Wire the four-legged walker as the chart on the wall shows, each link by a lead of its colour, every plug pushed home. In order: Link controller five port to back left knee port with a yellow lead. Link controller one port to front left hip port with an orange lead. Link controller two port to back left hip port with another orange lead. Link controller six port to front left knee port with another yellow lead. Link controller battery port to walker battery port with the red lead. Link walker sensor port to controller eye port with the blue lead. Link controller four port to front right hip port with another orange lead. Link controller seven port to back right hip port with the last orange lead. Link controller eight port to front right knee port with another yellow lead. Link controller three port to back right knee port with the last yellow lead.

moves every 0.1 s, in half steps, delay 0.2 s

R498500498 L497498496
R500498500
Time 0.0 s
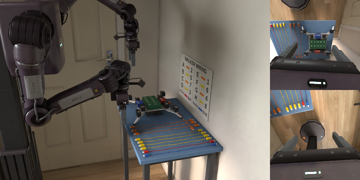C523 R485636501500600500513500401110e408610467 L496610619500600500486500599110e431502628

R505496503501498496500
R515494514503496491500
R525490526503492485500
R533486539505488481500
R539482550506486477500
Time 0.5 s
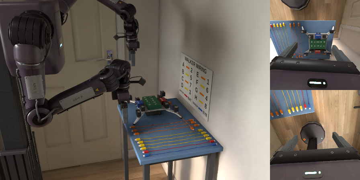C523 R489635505506600501517500401110e411610466 L496610619500600500486500599110e431502628

R543478561509482472500
R543474574511478470500e551500491 L498498498
R539472582511474470500e559498490
R532472590513470469500e566494482
R523478593515466469500e571490477
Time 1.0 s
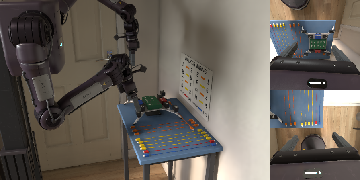C523 R501629524531594512535501407110e424611461 L496610619500600500486500599110e431502628

R510486594513462471500e577486474
R497496588512458478500e581480474
R485512576509456484500e582470471
R473532555505456491500e584462467
R468552528498458498500e583456465
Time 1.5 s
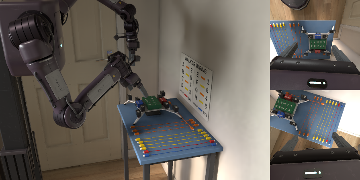C523 R504627549543583535567497426110e445606454 L496610619500600500486500599110e431502628

R469570495491460508500e583448465
R468578469489466516500e580440468
R455564473493474528500e569440478
R427538499503480538500e559446498
R405520517508486545500e551452511
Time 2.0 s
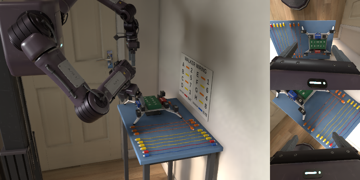C523 R494645549521588542588502452110e466591444 L496610619500600500486500599110e431502628

R398514510503492550500e546454516
R401512493497494553500e544450517
R410510473491496552500e539450513
R421508453483500552500e537448514
R432504439475502551500e533448514
